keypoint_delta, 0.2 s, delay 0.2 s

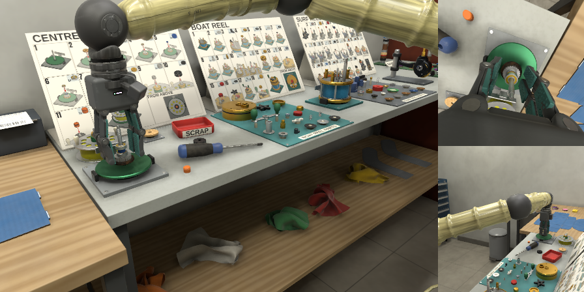R -202 256 601, 0 100 0, -80 0 -60, 47. Base. Camera 313, -1 39 92, 100 3 0

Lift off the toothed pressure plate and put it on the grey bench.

R500500500468500476532500524 B500500500
